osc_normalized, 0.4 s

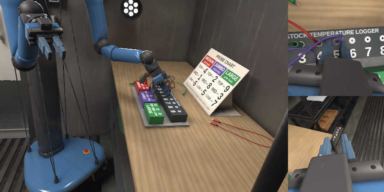R 523 -353 389, 89 -28 -37, -30 -95 0, 27. L 598 272 77, 50 31 -81, 52 -85 -1, 20. Base. Camera 1058 -730 581, -46 77 -44, 83 56 10

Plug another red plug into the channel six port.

[0.000, 0.000, 0.000, 0.000, 0.000, 0.000, 0.42, -0.004, -0.002, 0.014, 0.000, 0.000, 0.000, 0.43, 0.000, 0.000, 0.000]
